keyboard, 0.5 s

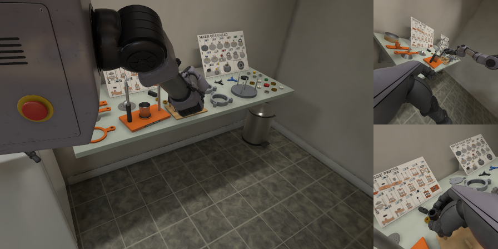R -50 577 1126, -79 58 20, 25 1 97, 16, tips 15 30 124, 22 60 125, 5 61 126, -11 40 62, -27 37 56. L -421 528 570, 89 44 -10, -8 -6 -100, 96, tips 15 12 123, 26 -105 124, 5 -106 125, -11 -40 66, -27 -37 60. Base. Camera 1479, 3 58 81, 100 -6 0

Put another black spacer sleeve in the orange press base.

R> a9 r95 s7 i1 q4 x15 thumb 1 5 -1 index 0 -2 -1 middle 0 -2 -2 ring 0 1 -4 little 0 1 -2
